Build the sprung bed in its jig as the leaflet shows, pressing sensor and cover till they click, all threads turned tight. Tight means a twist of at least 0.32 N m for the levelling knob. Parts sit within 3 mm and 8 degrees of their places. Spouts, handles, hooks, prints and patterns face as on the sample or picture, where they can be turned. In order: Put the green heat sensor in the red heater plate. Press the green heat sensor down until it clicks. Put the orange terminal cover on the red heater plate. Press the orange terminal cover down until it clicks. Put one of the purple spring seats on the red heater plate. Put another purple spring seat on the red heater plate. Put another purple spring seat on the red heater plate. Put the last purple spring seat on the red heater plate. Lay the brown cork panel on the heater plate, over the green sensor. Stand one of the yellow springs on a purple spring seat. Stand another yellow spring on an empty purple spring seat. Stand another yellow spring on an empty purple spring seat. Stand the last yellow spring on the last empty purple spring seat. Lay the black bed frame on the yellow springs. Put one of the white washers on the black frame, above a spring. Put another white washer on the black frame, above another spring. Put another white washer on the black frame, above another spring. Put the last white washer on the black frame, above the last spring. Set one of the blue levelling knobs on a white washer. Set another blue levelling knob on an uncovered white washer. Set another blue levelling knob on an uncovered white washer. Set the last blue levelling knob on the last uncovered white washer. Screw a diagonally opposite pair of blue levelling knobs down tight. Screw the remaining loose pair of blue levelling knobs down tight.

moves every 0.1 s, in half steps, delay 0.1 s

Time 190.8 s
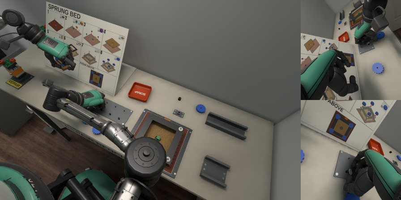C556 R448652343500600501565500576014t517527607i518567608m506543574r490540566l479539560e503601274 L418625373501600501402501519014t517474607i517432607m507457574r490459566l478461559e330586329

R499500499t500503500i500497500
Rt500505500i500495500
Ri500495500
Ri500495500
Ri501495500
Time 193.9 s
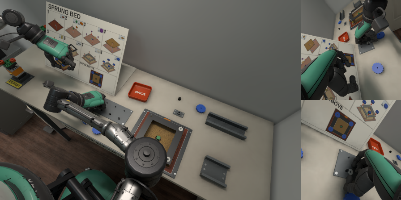C556 R448653342500600500565500576013t517527606i518567607m506543574r490540566l479539560e503600274 L418625372501600501402501519014t517474607i517432607m507457574r490459566l478461559e330586329

hold
Ri500496501
Ri500496500
Rt500501500i500495500
Rt500502500
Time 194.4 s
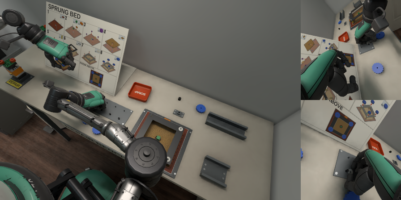C556 R448653342500600500565500576006t517532606i518562607m506543574r490540566l479539560e503600274 L418625372501600501402501519014t517474607i517432607m507457574r490459566l478461559e330586329

Rt500503500i500496501
Rt500503500i500496501
Rt500500499i500499499
Rt501502498i501497498m500500497r500500497l500500497
Rl501500497
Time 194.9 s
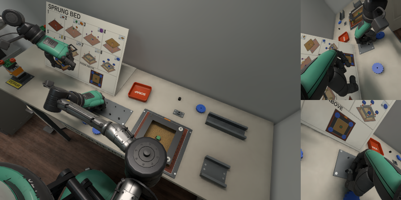C556 R448653342500600500565500576003t517533606i518559607m506543574r490540566l479539560e503600274 L418625372501600501402501519014t517474607i517432607m507457574r490459566l478461559e330586329

Rt501504499i501496499m500500497r500500497
Rm500500497r500500497l501501498
Rm500500497l500500498
Rm500500497r500500497l500500498
R499494499m500500497l500500498
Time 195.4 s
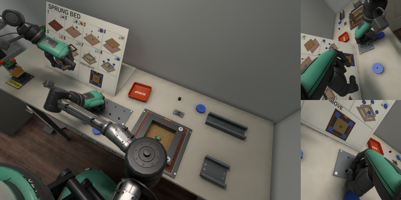C556 R449653342500600500565500576003t517533607i519559608m506543569r491540561l479540555e504600274 L418625372501600501402501519014t517474607i517432607m507457574r490459566l478461559e330586329

R499476499
R507452499t501504498m500501498r499501498l500501498
R521430497
R547432489500498500500
R577450483500496500500m500500499r500502499l500501499e562472464
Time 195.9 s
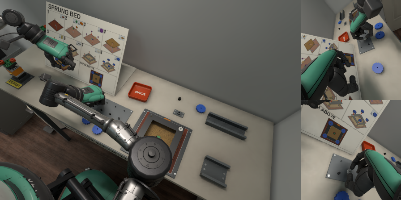C556 R451642341500600500565500576004t518533607i519559608m506544565r490540558l479541553e506597274 L418625373501600501402501519014t517474607i517432607m507457574r490459566l478461559e330586329

R597476478e574482448
R604490477500496500500e576492438
R604498477e572496433 L500500500
R604500477500496500500
R604498477500496500500
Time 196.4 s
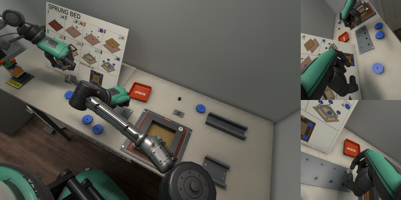C556 R477637336500600501562500578003t518533607i519559608m506544565r490542557l478541552e524593260 L418625373501600501402501519014t517474607i517432607m507457574r490459566l478461559e330586329

R604500477497496500500
R601502477499496501500
R594504478500496500500e537496428
R576508482501496499500e526496440
R551512488e516500461
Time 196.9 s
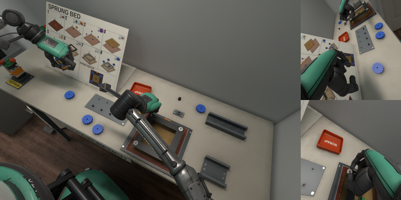C556 R504637330500600500559500581003t518533607i519559608m506544565r490542557l478541552e537593239 L418624373501600501402501519014t517474607i517432607m507457574r490459566l478461559e330586329

R527512494
R510506499
R501500501
hold
hold
R501500499501500501500
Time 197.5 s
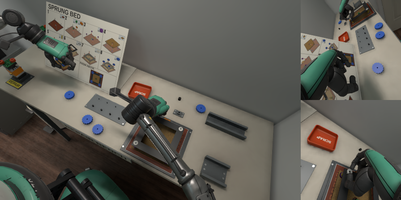C556 R509639329500600501559500581003t518533607i519559608m506544565r490542557l478541552e539593234 L418625373501600501402501519014t517474607i517432607m507457574r490459566l478461559e330586329

R501502499503500506500
R501504499503500506500
R501508499503500503500
R499510499
R499510499
